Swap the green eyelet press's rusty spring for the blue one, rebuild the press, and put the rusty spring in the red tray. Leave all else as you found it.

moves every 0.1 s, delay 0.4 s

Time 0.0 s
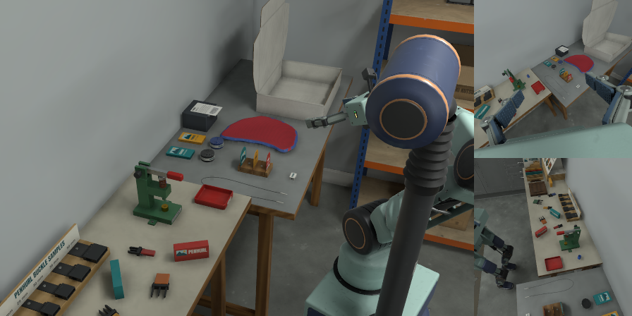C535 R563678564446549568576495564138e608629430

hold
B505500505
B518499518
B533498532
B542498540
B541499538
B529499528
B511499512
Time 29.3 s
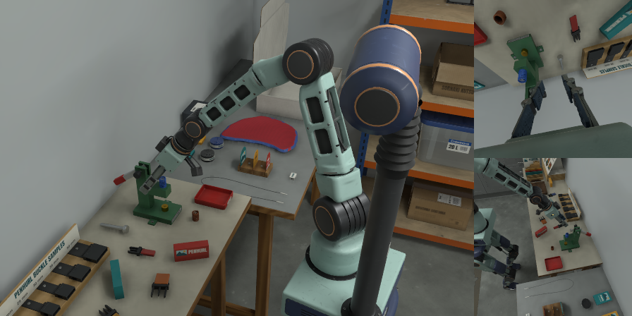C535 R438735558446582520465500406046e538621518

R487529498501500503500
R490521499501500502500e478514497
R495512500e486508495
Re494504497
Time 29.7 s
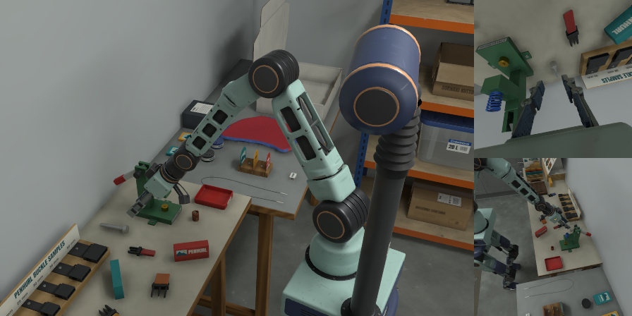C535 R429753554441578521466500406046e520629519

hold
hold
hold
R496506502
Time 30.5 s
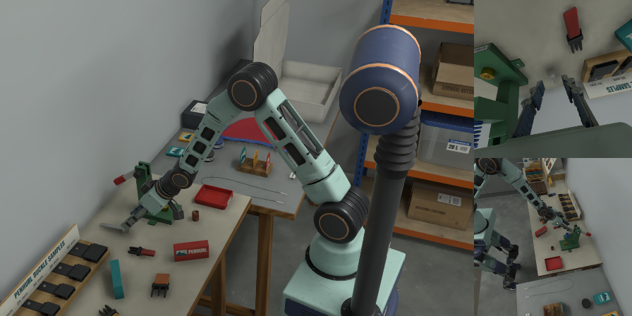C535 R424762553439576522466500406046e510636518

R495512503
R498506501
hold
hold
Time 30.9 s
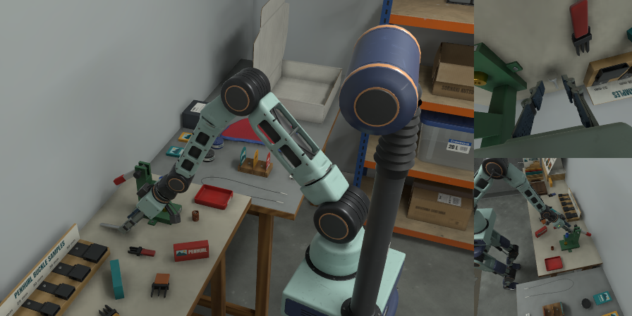C535 R421769555439576521467500406046e506641521

hold
R499500499500500500460
R499500499500500500460
R500500499500500500460
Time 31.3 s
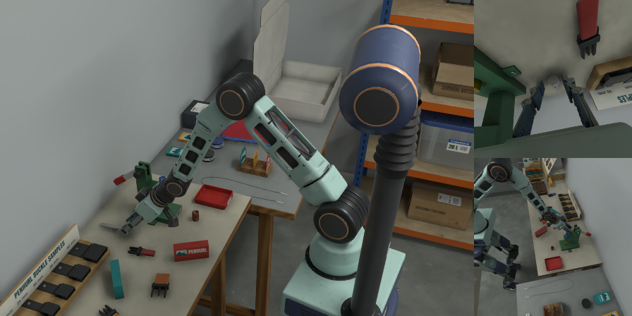C535 R419772556439576521467500406046e503644522

R500500499500500500461
hold
R500498500
R500490500501499500500
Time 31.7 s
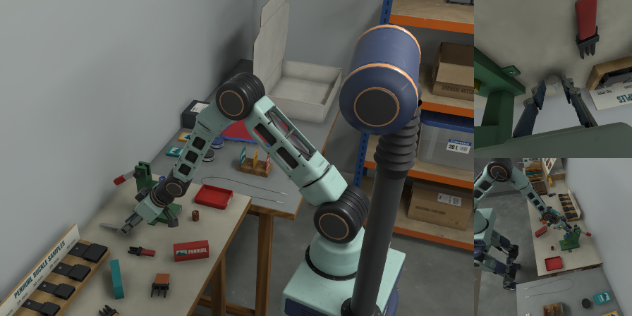C535 R419772556439576522467500406033e503644522

R501479501503496500500
R506469502509489497500
R511463504516481495500
R514466505522474493500
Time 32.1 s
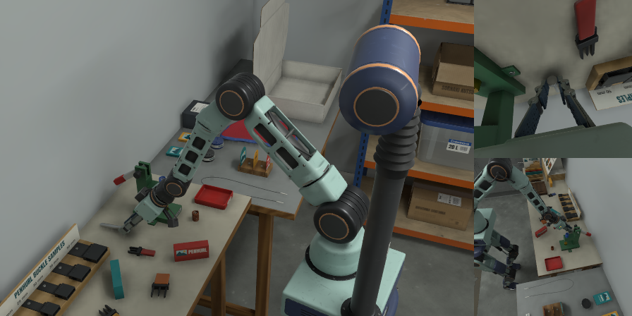C535 R419771556439576522467500406024e503644522

R516471505526470492500
R516475505527469492500
R515476505527469492500
R515476506526470492500
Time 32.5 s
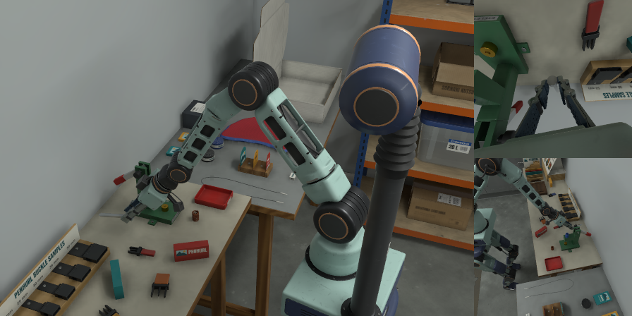C535 R422758557439576522488518402024e511636519

R516476506526470492500
R516476507526469492500
R515476507527469492500
R514476508527469491500
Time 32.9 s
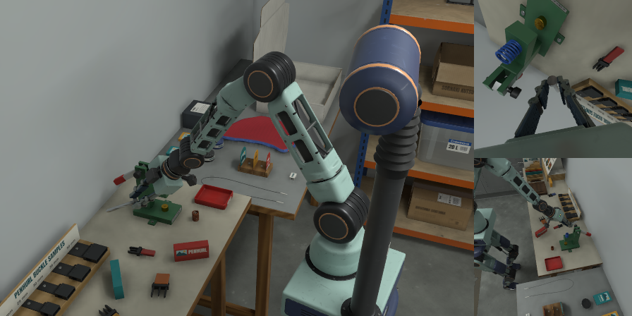C535 R429747559438575523535553423024e519628514

R514476508527469491500
R514476510527469492500
R513476510527469492500
R511476511527470491500
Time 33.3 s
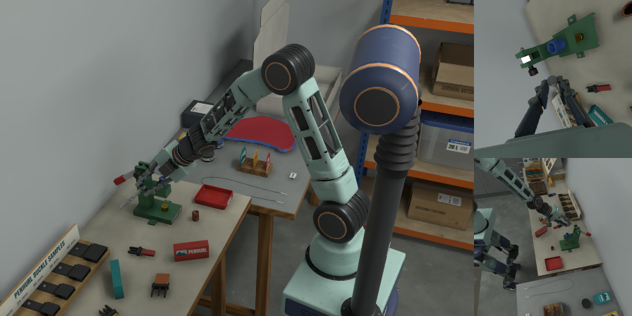C535 R436737562436573524568568473024e529622511

R510476512527470491500
R511476513528470491500
R511477514527470492500
R509480513525473493500
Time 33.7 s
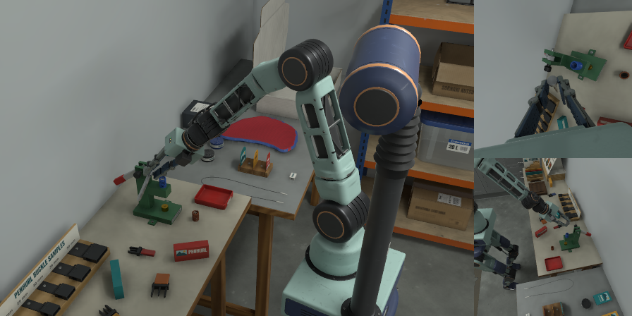C535 R442726566435572524575556534024e537618508

R507484512522476494500
R505494508516483495500
R503501505510489497500
R501504503505495499500
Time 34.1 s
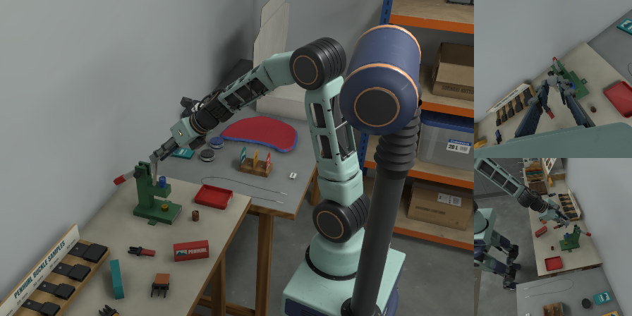C535 R447716572434571524554522581024e543615505

hold
hold
hold
R501505503499500500500
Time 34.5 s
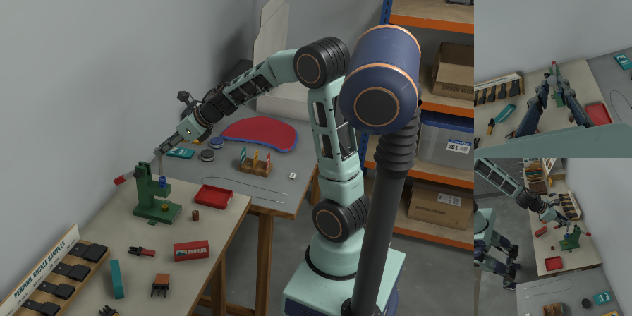C535 R449714575434571524535500594024e545615505

R501510506
R501514505499500501500
R500515501
R500515500
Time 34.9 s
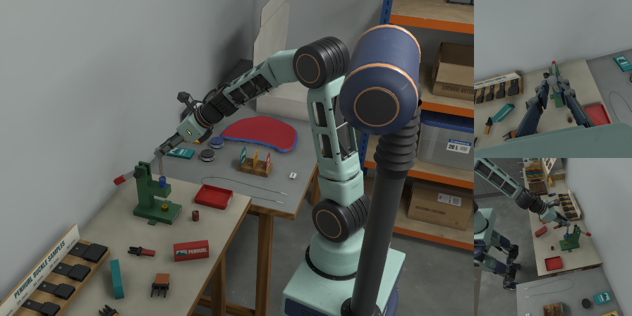C535 R449714575433571524534500594024e545615505

R500515501
R500514500
R500513500
R500515500
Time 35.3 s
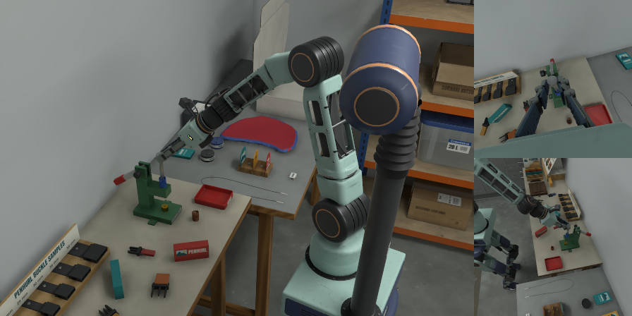C535 R449721576433570524534501594024e542617510

R501519501
R500522501
R501523501
R501520501
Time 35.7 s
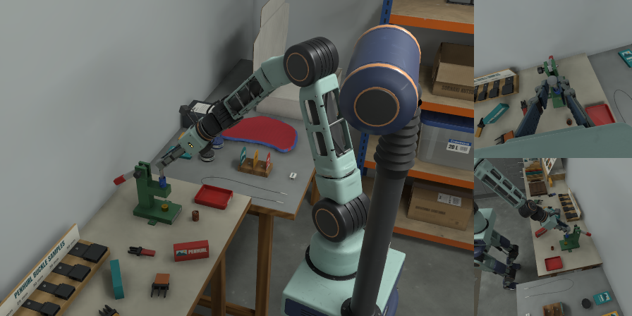C535 R449727576433570523534502594024e541618513

R501516502
R500509502
R501502502501501500500
R501502502
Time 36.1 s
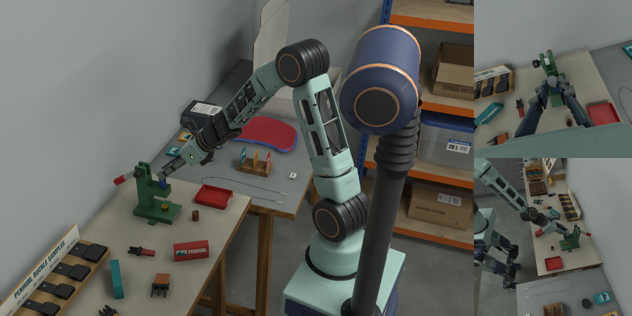C535 R449736576433571523534502594024e537621518

hold
R500500501500500500500
hold
hold
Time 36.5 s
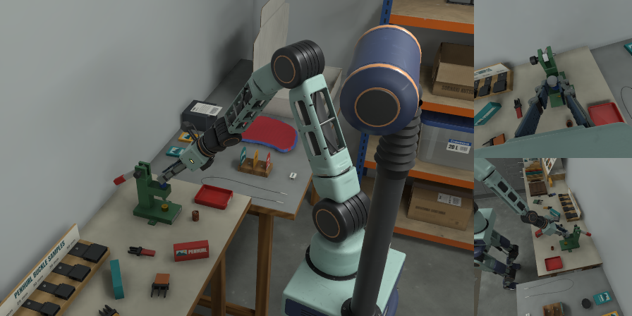C535 R449739576432570524534501594024e534623520

hold
R500500500
hold
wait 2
R500500500500500500518
